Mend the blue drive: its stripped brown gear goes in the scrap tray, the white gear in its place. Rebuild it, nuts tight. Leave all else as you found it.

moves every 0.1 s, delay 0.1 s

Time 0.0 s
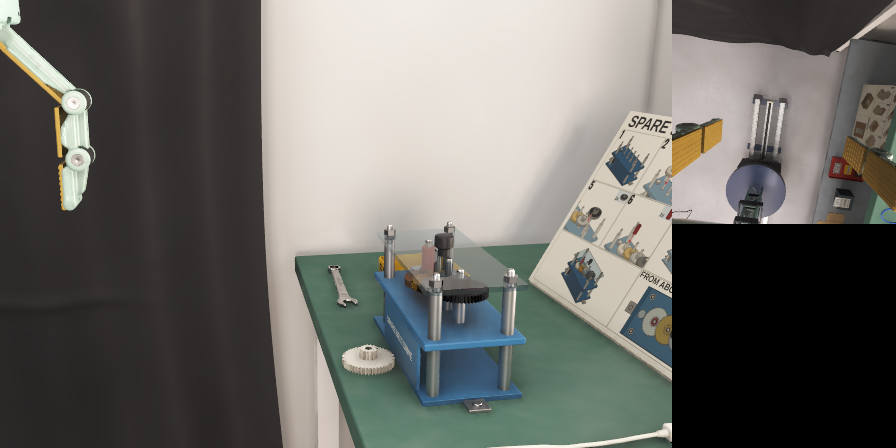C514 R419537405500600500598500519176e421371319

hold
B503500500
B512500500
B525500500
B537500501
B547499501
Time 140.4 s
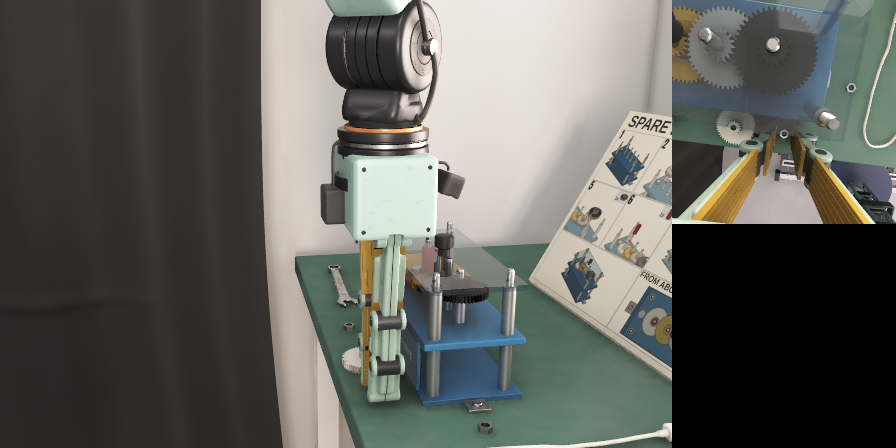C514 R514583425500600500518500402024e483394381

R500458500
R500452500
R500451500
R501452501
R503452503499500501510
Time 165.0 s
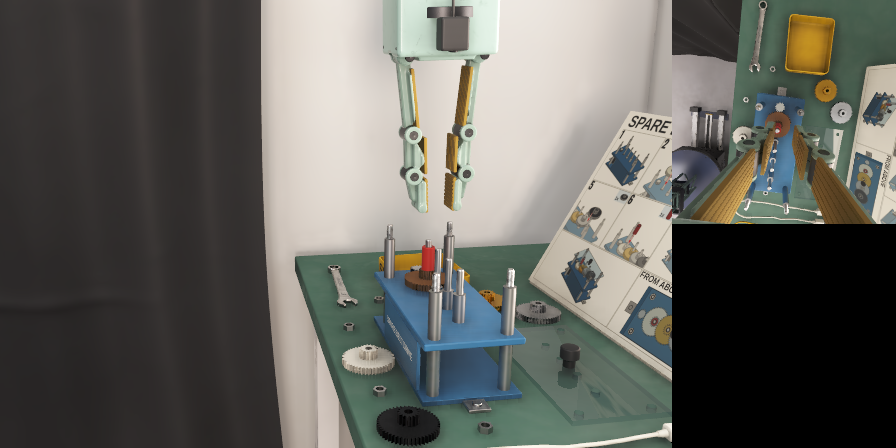C514 R532547464502600502598498518029e479393383

R499533499
R500522500
R500511499
R500506500500500500471
hold
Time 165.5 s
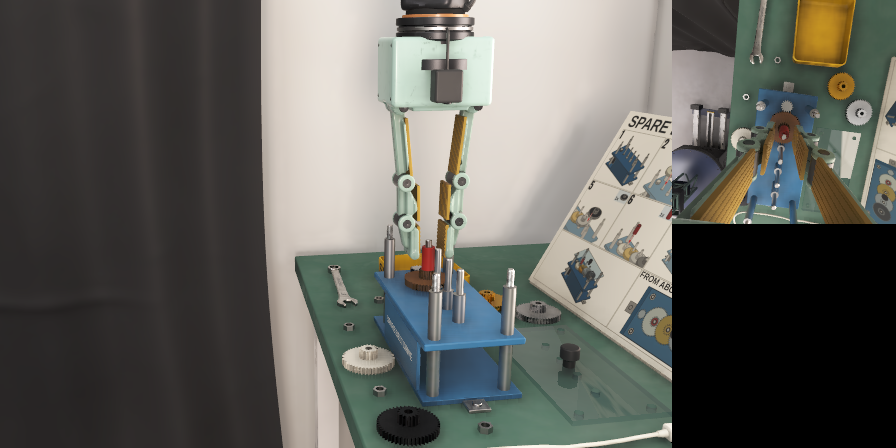C514 R531559464500600500598500518029e482399388

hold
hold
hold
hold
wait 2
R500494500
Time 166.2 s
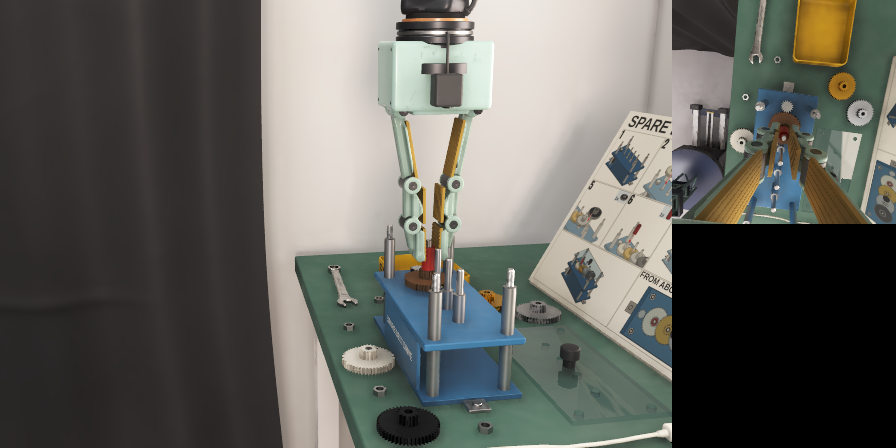C514 R531560464500600500598500518015e482399388

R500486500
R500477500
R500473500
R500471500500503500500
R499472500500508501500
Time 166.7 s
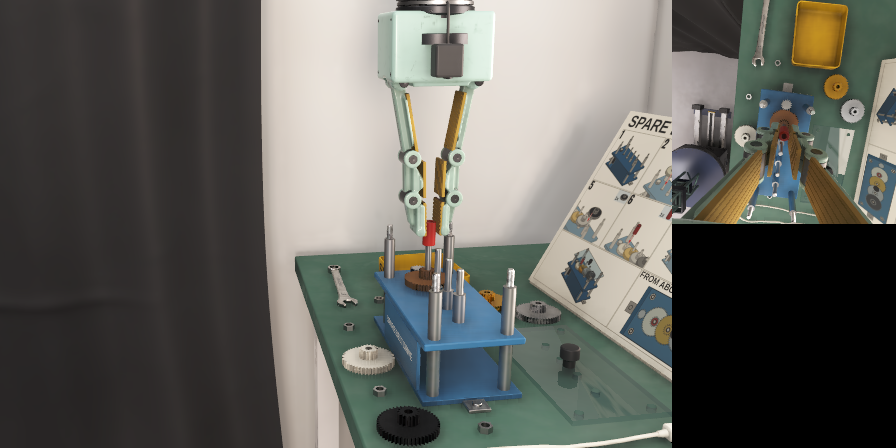C514 R531549464501600500599499517016e479393384

R495481499500520501500
R489494497499532501500
R479511495499538500500
R470522492499539500500
R464534490500539500500
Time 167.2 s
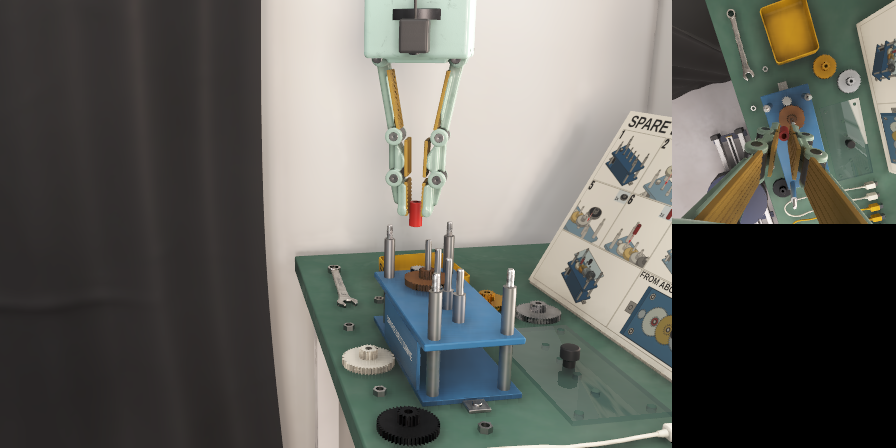C514 R523548462500600500593500464015e475390383

R463540489500538500500
R468544491500538500500
R476545493500539501500
R486545496500540501500
R494543499501539501500
